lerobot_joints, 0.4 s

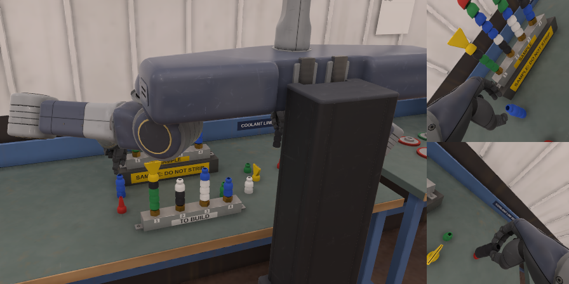R joints 55 62 -70 84 36 -68 24, 614 -344 1042, 8 -12 -99, 99 -9 9, 13, tips 15 30 124, 24 58 125, 6 58 125, -10 41 59, -22 41 53. L joints 49 85 -113 76 70 -26 19, 624 254 967, 12 6 -99, -92 38 -9, 38, tips 15 -20 125, 23 -73 125, 7 -74 125, -10 -40 66, -21 -39 59. Torso joints 685. Base. Camera -546 363 1555, 86 -33 -40, -35 -94 2
{"right_j1.pos": 55.4, "right_j2.pos": 61.5, "right_j3.pos": -69.9, "right_j4.pos": 83.5, "right_j5.pos": 36.0, "right_j6.pos": -67.6, "right_j7.pos": 23.9, "right_grip.pos": 13, "right_thumb_x.pos": 15.1, "right_thumb_y.pos": 30.3, "right_thumb_z.pos": 124.0, "right_index_x.pos": 23.9, "right_index_y.pos": 57.9, "right_index_z.pos": 124.8, "right_middle_x.pos": 6.1, "right_middle_y.pos": 58.2, "right_middle_z.pos": 125.5, "right_ring_x.pos": -9.8, "right_ring_y.pos": 41.2, "right_ring_z.pos": 58.6, "right_little_x.pos": -21.7, "right_little_y.pos": 40.9, "right_little_z.pos": 53.0, "left_j1.pos": 48.6, "left_j2.pos": 84.9, "left_j3.pos": -113.2, "left_j4.pos": 76.1, "left_j5.pos": 70.2, "left_j6.pos": -25.8, "left_j7.pos": 19.1, "left_grip.pos": 40, "left_thumb_x.pos": 15.0, "left_thumb_y.pos": -20.0, "left_thumb_z.pos": 124.7, "left_index_x.pos": 23.4, "left_index_y.pos": -73.2, "left_index_z.pos": 125.3, "left_middle_x.pos": 6.7, "left_middle_y.pos": -73.6, "left_middle_z.pos": 125.4, "left_ring_x.pos": -9.9, "left_ring_y.pos": -39.9, "left_ring_z.pos": 66.2, "left_little_x.pos": -21.2, "left_little_y.pos": -39.3, "left_little_z.pos": 59.4, "t1.pos": 684.7, "forward.pos": 0.0, "left.pos": 0.0, "turn_left.pos": 0.0}

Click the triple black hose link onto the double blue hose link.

{"right_j1.pos": 55.9, "right_j2.pos": 58.5, "right_j3.pos": -73.9, "right_j4.pos": 104.5, "right_j5.pos": 33.4, "right_j6.pos": -78.8, "right_j7.pos": 32.1, "right_grip.pos": 0, "right_thumb_x.pos": 17.1, "right_thumb_y.pos": 50.3, "right_thumb_z.pos": 118.1, "right_index_x.pos": 21.8, "right_index_y.pos": 49.9, "right_index_z.pos": 121.8, "right_middle_x.pos": 5.5, "right_middle_y.pos": 46.1, "right_middle_z.pos": 119.6, "right_ring_x.pos": -9.8, "right_ring_y.pos": 41.9, "right_ring_z.pos": 56.9, "right_little_x.pos": -21.8, "right_little_y.pos": 41.2, "right_little_z.pos": 51.7, "left_j1.pos": 48.6, "left_j2.pos": 85.0, "left_j3.pos": -113.2, "left_j4.pos": 76.1, "left_j5.pos": 70.2, "left_j6.pos": -25.9, "left_j7.pos": 19.1, "left_grip.pos": 40, "left_thumb_x.pos": 15.1, "left_thumb_y.pos": -20.0, "left_thumb_z.pos": 124.8, "left_index_x.pos": 23.4, "left_index_y.pos": -73.3, "left_index_z.pos": 125.3, "left_middle_x.pos": 6.7, "left_middle_y.pos": -73.7, "left_middle_z.pos": 125.4, "left_ring_x.pos": -9.9, "left_ring_y.pos": -39.8, "left_ring_z.pos": 66.2, "left_little_x.pos": -21.0, "left_little_y.pos": -39.5, "left_little_z.pos": 59.5, "t1.pos": 684.0, "forward.pos": 0.0, "left.pos": -0.1, "turn_left.pos": 0.0}
